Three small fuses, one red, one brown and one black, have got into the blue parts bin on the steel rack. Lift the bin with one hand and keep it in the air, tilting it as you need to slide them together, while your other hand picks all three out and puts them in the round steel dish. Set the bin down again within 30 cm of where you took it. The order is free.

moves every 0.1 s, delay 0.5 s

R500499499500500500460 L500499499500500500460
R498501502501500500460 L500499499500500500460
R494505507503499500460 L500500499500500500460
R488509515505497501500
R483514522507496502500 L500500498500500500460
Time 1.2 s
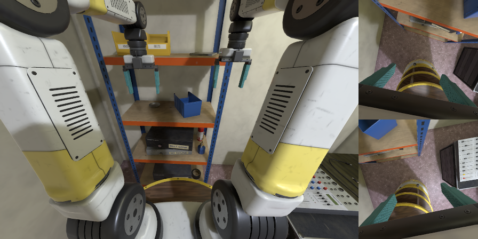C533 R556544386500600500600500501110e553490299 L460550384500600500600500501110e447489297

R479519530510496502460 L500499498500500500460
R475522537513495502480 L500499499500500500471
R472523540514495502500
R471524541514494502500
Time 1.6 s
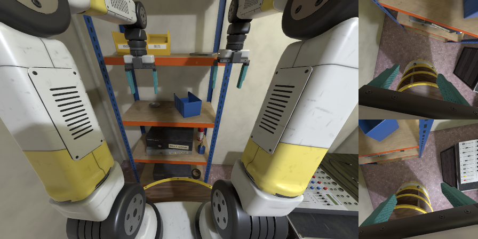C533 R553546390499600504600500503091e553490300 L460550384500600500600500501071e447489297

R471523541514494502500
R471523541514494502500
R471523540514494503500
R471523541514494503500
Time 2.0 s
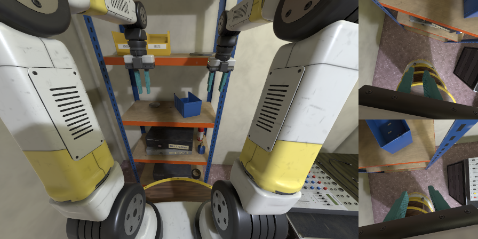C533 R544554404496598518600502509050e552490303 L461550384500600500600500501024e447489297

R471523541515495502500
R471523540515495502500
R471522540514494503500
R471522541514494503500
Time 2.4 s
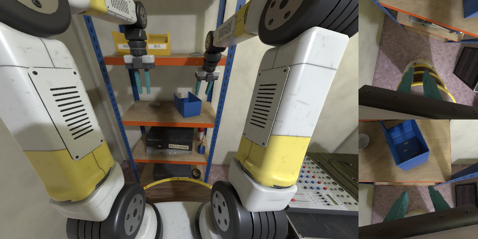C533 R531565422491593536598502519050e550492310 L461550384500600500600500501024e447489297

R474521537513495502500
R477518531512495502500
R482512524510496501500 L500499498
R489508516507498501500
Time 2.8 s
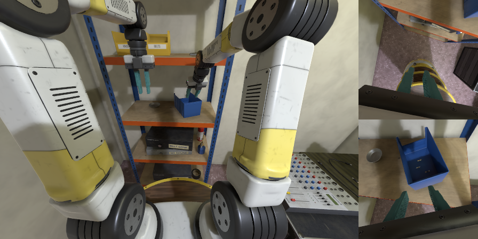C533 R517577443483582555596501528050e547496322 L460550384500600500600500501024e447489297

R493504509504499501500
hold
hold
hold
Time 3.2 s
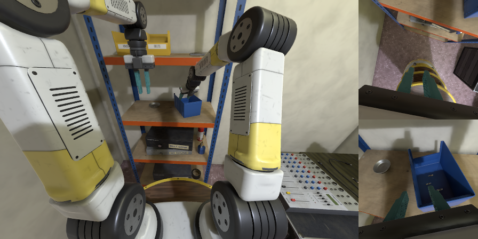C532 R506583457478573565594498534050e542499332 L458548385500600500600500500024e444488298

hold
hold
hold
R501499498 L500499498
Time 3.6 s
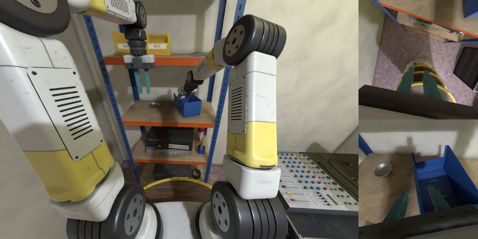C532 R503585460477569568594497535050e541502336 L457548385500600500600500500024e444488298

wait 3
R499502500500500500485
R499508501
R498516503
R497522505
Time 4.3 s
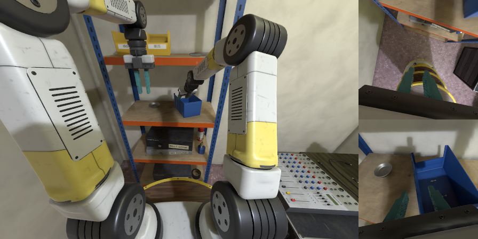C532 R503585460477569568594497535050e541502336 L457548385500600500600500500024e444488298

R496524506
R496524506
R497518504
R499510501
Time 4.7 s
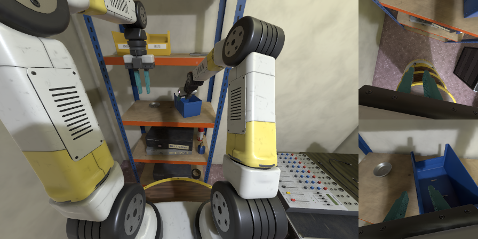C532 R503588461477569568594497535050e541502337 L457548385500600500600500500024e444488298

R500504500
hold
hold
hold
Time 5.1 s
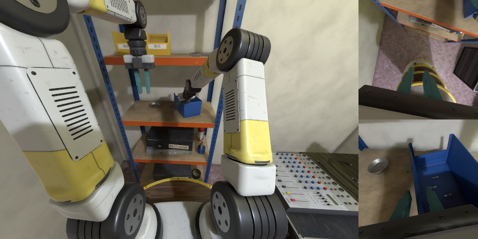C532 R501599464477569568594498535035e539507344 L457548385500600500600500500024e444488298

R500499499500501500465
hold
hold
hold
hold
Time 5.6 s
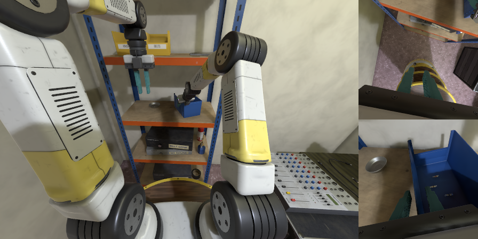C532 R501600464477569568594497535035e538508345 L457548385500600500600500500024e444488298

hold
hold
hold
R500494498
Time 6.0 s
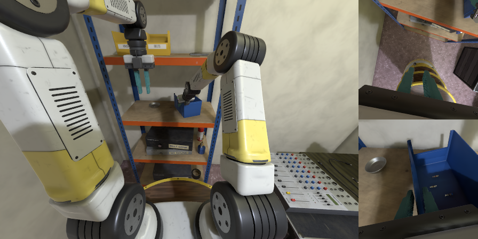C532 R501600464477569568594497534012e538508345 L457548385500600500600500500024e444488298

R500489498
R500481500
R501477500502500499500
R501478499
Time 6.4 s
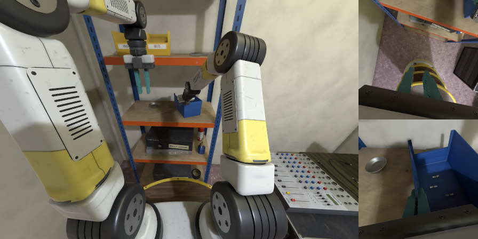C532 R501600464477569568594498534003e538508345 L457548385500600500600500500024e444488298

R501484498
R500492499
hold
R501498499501500499500
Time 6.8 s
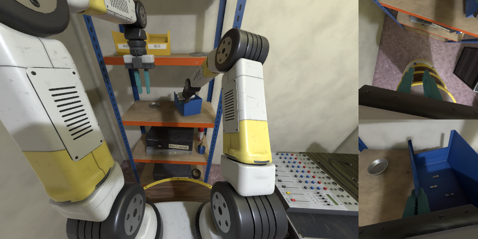C532 R501594464477570568594498534003e538506342 L457548385500600500600500500024e444488298

R501498499
hold
hold
R500498497502499500500
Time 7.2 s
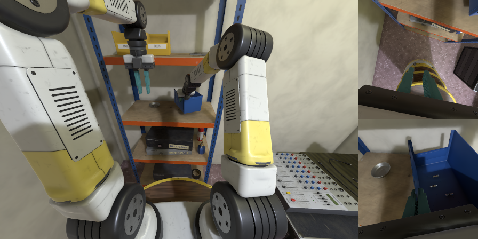C533 R503592463477570568594497535003e541506340 L460550383500600500600500501024e447489296

R499498494503498500500
R499498491502497500500
R496498487501496499500
R494498482501495499500
R491497477501493500500
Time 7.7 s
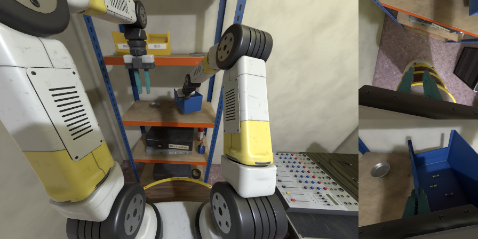C532 R501590464478570568594497534003e538505341 L457548385500600500600500500024e444488298

R491496472500492500500
R488497468500491499500
R485497464500491499500
R483497461500491499500
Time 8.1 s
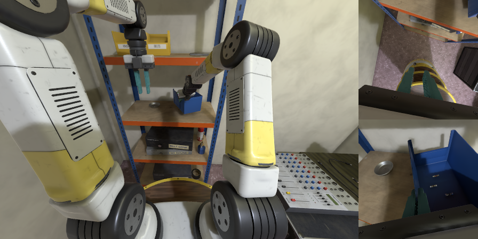C532 R500590461475568568592496538003e541504339 L457548385500600500600500500024e444488298

R482496459500490499500
R480496458500490500500
R479497456500490500500
R479496455501491500500
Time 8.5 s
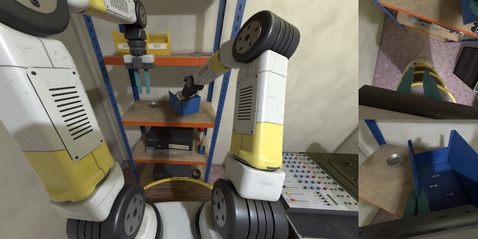C533 R498591448466569564587496549003e551502332 L460550383500600499600500501024e447489296

R480496456501491499500 L501502502501502500500
R480497457500490499500 L502506507501504500500
R481497460500490500500 L503511515500507500500
R483496463501491500500 L504515522500511500500
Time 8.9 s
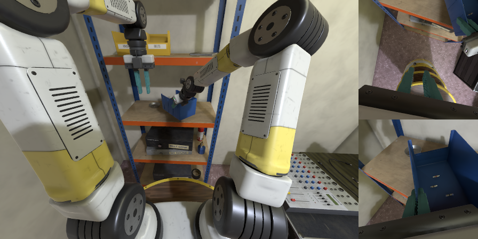C533 R490590431458569558579496562003e556499324 L460550383500600499600500501024e447489297

R485496466501491500500 L506520529500514500500
R487497469501490500500 L506523533500516500500
R490498474500491501500 L507525535501517500500
R492498478500492501500 L507525535501517500500
